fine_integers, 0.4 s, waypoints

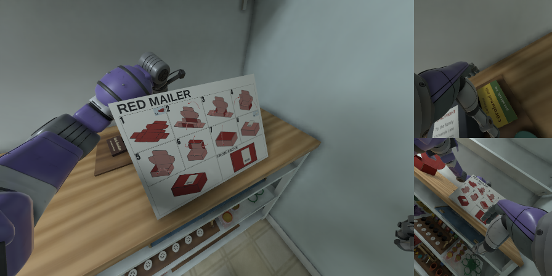R 351 -241 127, 16 47 -87, 27 83 50, 67, tips 15 6 124, 21 88 126, 4 88 125, -13 88 121. L 604 432 87, 4 -12 -99, -56 -82 8, 96, tips 15 30 113, 21 -123 113, 4 -124 114, -13 -124 111. Base. Head 26 40. Camera 182 37 395, 69 33 -64, 43 -90 0
35052,-24099,12670,4659,29161,7742,6657,1452,621,12426,2074,8791,12563,380,8765,12495,-1287,8822,12110,60433,43237,8677,28998,-8873,1167,9600,1501,3003,11266,2081,-12296,11264,384,-12382,11402,-1254,-12422,11056,0,0,0,4493,6989

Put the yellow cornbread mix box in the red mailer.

35054,-24124,12667,4658,29159,7740,6647,1459,597,12424,2050,8768,12559,384,8783,12497,-1284,8840,12110,60140,42663,3592,30321,-9302,202,9600,1495,3037,11239,2078,-12306,11258,385,-12383,11397,-1257,-12400,10999,7,0,-3,4489,6989
